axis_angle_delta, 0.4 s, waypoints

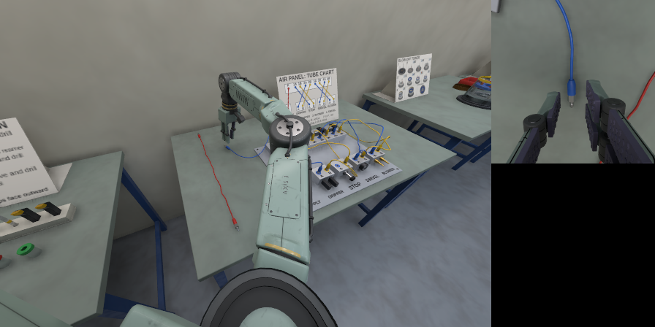R 834 296 903, -1 9 -100, -88 47 5, 26. Base. Camera 234 25 1354, 69 21 -69, 30 -95 0

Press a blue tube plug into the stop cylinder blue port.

position: 0.1 0.0 -0.5; rotation: 0.57 -0.72 0.40 0.2
base: 0.0 0.0 0.0
